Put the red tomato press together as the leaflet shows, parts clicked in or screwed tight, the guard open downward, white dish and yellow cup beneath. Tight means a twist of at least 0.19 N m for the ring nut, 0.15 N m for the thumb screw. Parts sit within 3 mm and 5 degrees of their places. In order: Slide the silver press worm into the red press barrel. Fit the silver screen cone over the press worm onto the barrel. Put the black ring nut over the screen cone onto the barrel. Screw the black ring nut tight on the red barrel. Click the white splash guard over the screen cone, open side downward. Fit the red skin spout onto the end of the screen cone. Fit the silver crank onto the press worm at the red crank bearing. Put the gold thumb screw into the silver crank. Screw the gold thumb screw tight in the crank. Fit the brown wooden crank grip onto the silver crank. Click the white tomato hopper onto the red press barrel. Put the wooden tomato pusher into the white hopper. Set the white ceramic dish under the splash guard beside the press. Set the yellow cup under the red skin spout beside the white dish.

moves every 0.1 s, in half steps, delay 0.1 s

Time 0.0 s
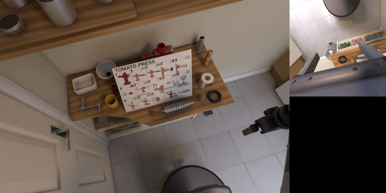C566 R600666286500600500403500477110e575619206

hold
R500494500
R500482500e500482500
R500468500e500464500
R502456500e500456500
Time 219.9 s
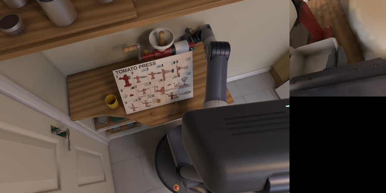C566 R535735434416550478475500597011e575663374

hold
R506494499
R528482505
R551468511
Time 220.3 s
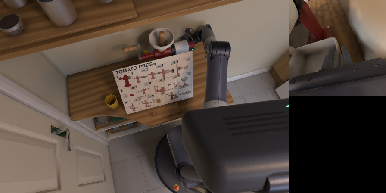C566 R536734434416550478475500597022e575663374

R561460514
R557462513
R534476507
R512492501
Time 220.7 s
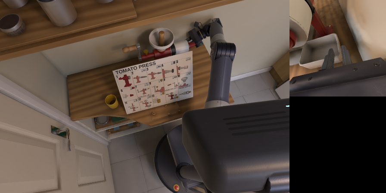C566 R548726438416550478475500597022e581665374

hold
hold
R477512492
R457526486
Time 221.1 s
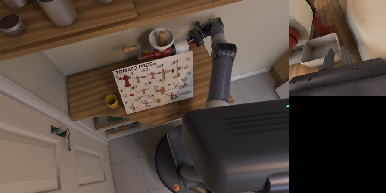C566 R548726438416550478475500597022e582665374

R451528484
R455526486502502500500
R461522488
R471516491
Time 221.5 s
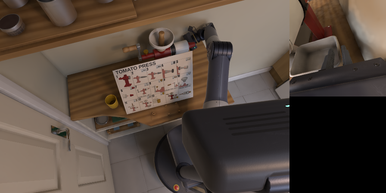C566 R538733435416550479475500597022e577663374

R484508495
hold
hold
R502498498500500500478
hold
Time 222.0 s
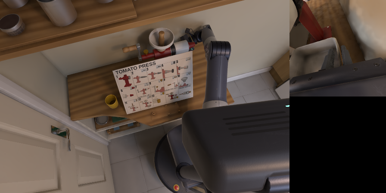C566 R535735434416550479475499597022e575662374

R500498498
hold
hold
hold
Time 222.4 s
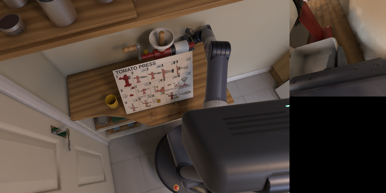C566 R535735434416550479475500597004e575662374

hold
hold
R500498498500500500518
hold
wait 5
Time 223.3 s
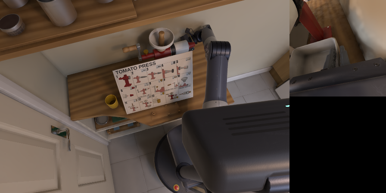C566 R535735434416550479475500597019e575663374

hold
R514490501
R537476507
R553466511
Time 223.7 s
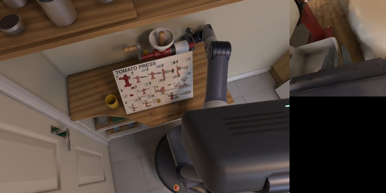C566 R537733435416550479475500597022e575663374

R557462511
R543470508
R520486504
hold
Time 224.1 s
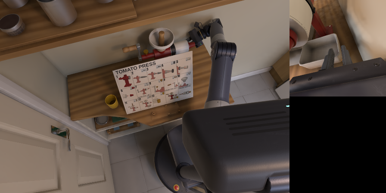C566 R548727437416550479475500597022e581664373

R498498498
hold
R518476506512504503500
R547438516533512509500
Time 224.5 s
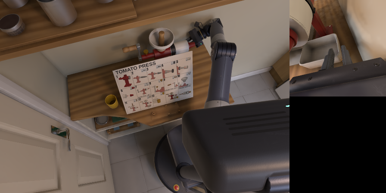C566 R548726437416550479475499597022e581664373

R560406522549512512500
R550394521553508509500
R525390512554500507500
R498384498552490503500
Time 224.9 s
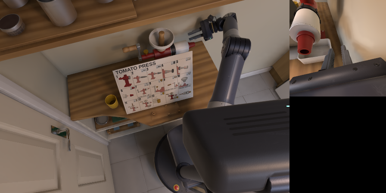C566 R559706442411546503484462591022e587649366

R469388483548482500500
R446394473544476500500
R431404468540470498500
R421412465539468495500
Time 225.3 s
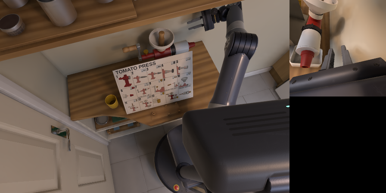C566 R551682438410544506472433569022e584634358

R415420464538468497500
R409426464538466499500
R405434463538466499500
R399440463540466500500
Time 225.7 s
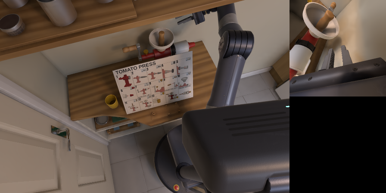C566 R531665431411545496457418537022e574624351

R395446462542466504500
R395454460542464506500
R392464456543462508500
R392476454541462510500
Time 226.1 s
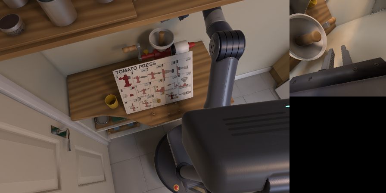C566 R508654423412546486454411496022e563619347

R392486450539462512500
R392494446539460512500
R395502444539462510512
R395510442541462510500
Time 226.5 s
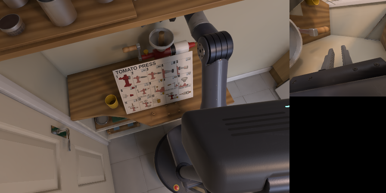C566 R486652413414544475467414462022e553618345

R399518439541464508522
R403524437542466504500
R408530433544464500516
R416536432545464496500
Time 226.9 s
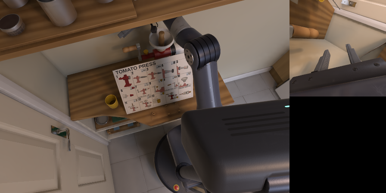C566 R461657398421551466489433426051e542619341

R424544431545466492515
R436546430545468488500
R446548431544470484515
R456552436542470480500
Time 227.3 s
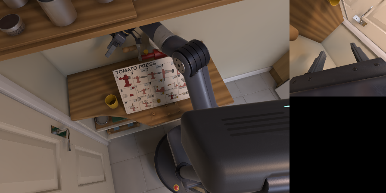C566 R444667383434568467508463408074e532618334

R463554438542470476513
R471554439541470474500
R481554444539468471500
R487556447537468469500
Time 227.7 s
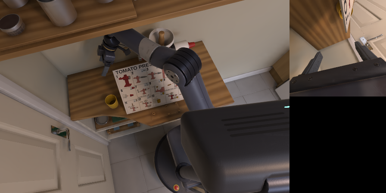C566 R436680369456587479526490404092e524616326

R491558449535468467500
R496556451533468465500
R500556454531468465500
R500556454531468465500
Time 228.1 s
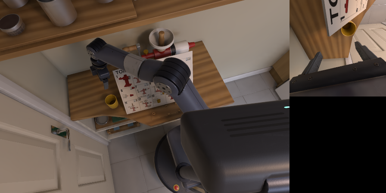C566 R434693359483598496549505413092e516618318

R500554458531470465500
R502554458531470463500
R502552460531472463500
R502552460531472463500
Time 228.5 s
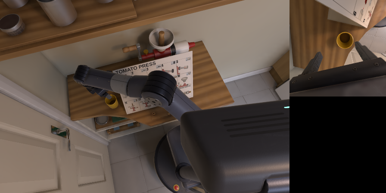C566 R433706349509598519570507429092e505623310

R499550462533472463500
R499550462535470463500
R501536470527478472500
R501516486513490487500
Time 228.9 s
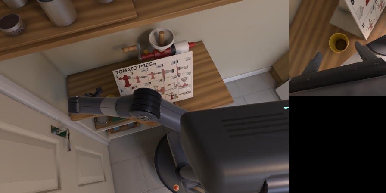C566 R433717341527584546585501447092e494632300

hold
hold
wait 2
R504500500
R506500501
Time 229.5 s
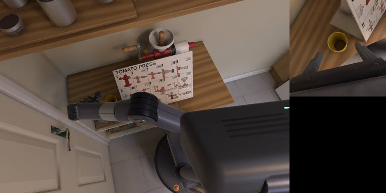C566 R433718340529582550586501449092e492634298

hold
hold
R502500500
hold
R504502502
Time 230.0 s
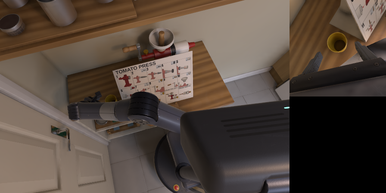C566 R433718340529582550586501449092e492634298

R509518515498500500500
R516536526
R518544528
R518540526
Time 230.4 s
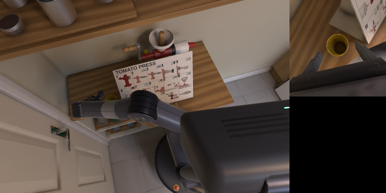C566 R435724344529582549586500449092e492635300

R514532519500500500500
R511524515
R507512509
hold
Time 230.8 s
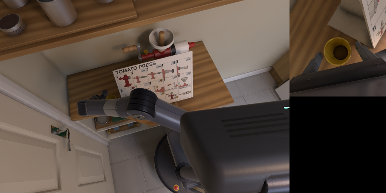C566 R437730348529582549586500449092e491638303

hold
R502498500500500500460
R502498500500500500460
R502498500500500500460
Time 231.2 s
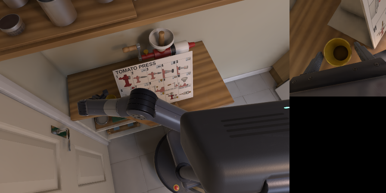C566 R437731348529582549586500449082e491638303

R502498498500500500460
R502498498500500500460
R502500498500500500490
R502496500500500500490
R502478500500500500490
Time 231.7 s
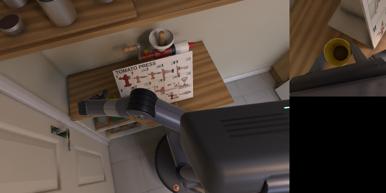C566 R437731348529582549586500449066e491638303

R502460500
R502470500
R502488500
hold
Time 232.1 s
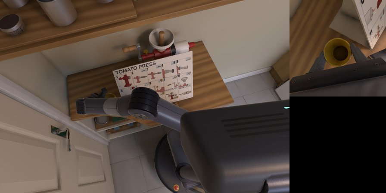C566 R437725348529582549586500449066e492635303

hold
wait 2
R517464463497522506500
R535430429493546511500
R549418422491556511500
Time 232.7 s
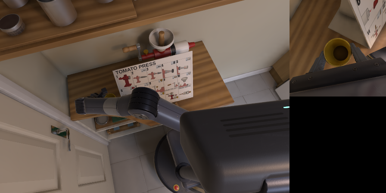C566 R439723346531583546582501443066e493633302

R562428435491558505500
R578436455494558499500
R593446474495558493500
R603454493497558492500
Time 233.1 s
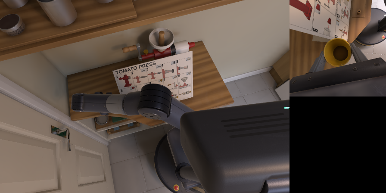C566 R451707332542587527552501415066e503622300

R604462505499558492500
R607468516501558492500
R608472522501558492500
R610476526499560494500
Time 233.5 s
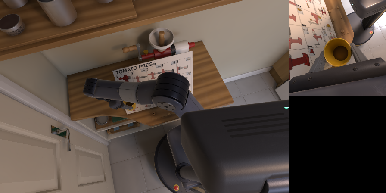C566 R473698333553585505511499401066e515614304

R610478528498558496500
R610478530500558496500
R608480532500558496500
R606482532500556496500
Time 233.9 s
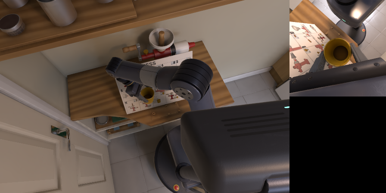C566 R497693339552583480466499406066e530607309

R606482532500558498500
R604484529500556498500
R604486529500556498500
R600486529500556498500
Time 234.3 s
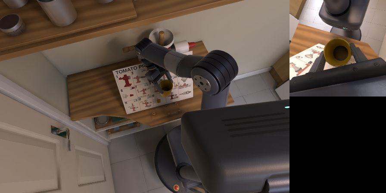C566 R520690346540582459429499429066e544603312

R602486531502558498500
R599490533502556498500
R595492533502554498500
R593496537502556498500
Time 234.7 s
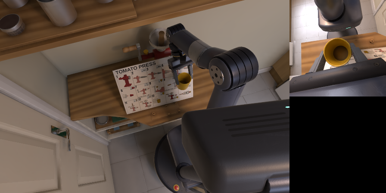C566 R539688352522582447408500461066e555601313

R591500538504556496500
R587506542502556496500
R576514547502556496500
R563530560502556498500
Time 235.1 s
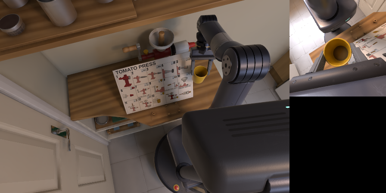C566 R559687360499583444400501504066e564602318

R548544571502556500500
R531556581500556500500
R516564588502556502500
R507572595502558502500
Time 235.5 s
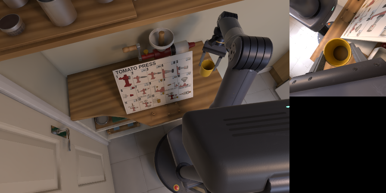C566 R572696377473583451414502550066e573609331

R501574599504558500500
R495578602504556500500
R489576599502554500500
R481576599502556502500
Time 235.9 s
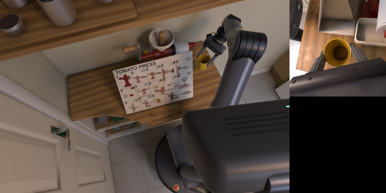C566 R573710396456583466439501579066e580621347

R478572592502552504500
R483544555502532502500
R490514519
R496498500
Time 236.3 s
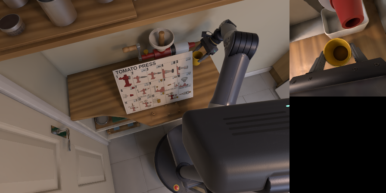C566 R569727416445582485474500597066e583632356

hold
hold
hold
R496500498
hold
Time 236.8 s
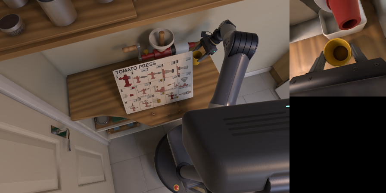C566 R569727417445582486475500597066e583632356

R498498496
hold
R500498498
hold
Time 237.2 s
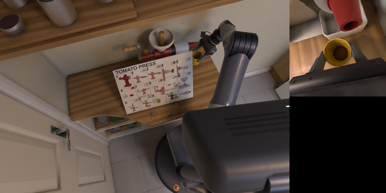C566 R569727416445582486475500597066e582632356

R495500508
R486506523
R479512530
R479512530
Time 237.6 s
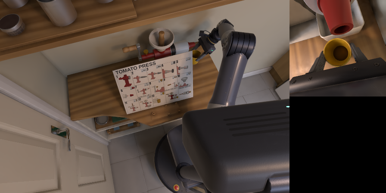C566 R567728420445583486474500597066e582634358

R486512521
R493512509500502502500
R498510502
hold
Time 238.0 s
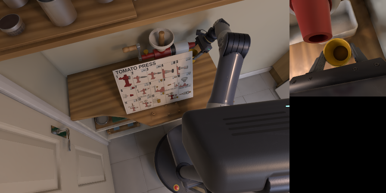C566 R564731424444582486475500597066e580638362

hold
R500502498
R500500498500500500534
hold
hold
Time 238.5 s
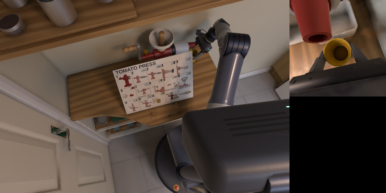C566 R564731424444582486475500597070e580638362

hold
hold
hold
R504494498
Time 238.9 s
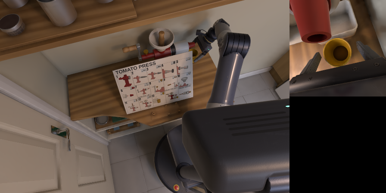C566 R564731424444582486475500597100e580638362

R516472501
R530448505
R536440505
R534440507
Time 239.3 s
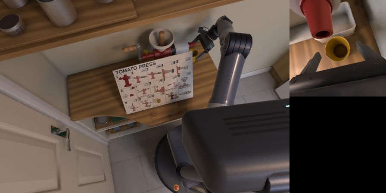C566 R566727425444582486475500597100e582637360

R535438507
R534442505
R520464502
R506488501
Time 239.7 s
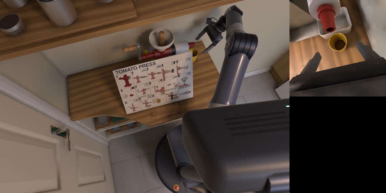C566 R575712427444582486475500597100e585635358

hold
hold
hold
hold
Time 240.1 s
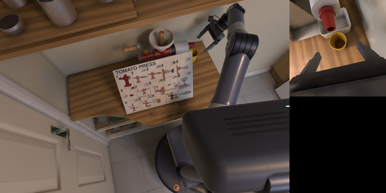C566 R576711427444582486475500597100e585635358

hold
hold
hold
hold
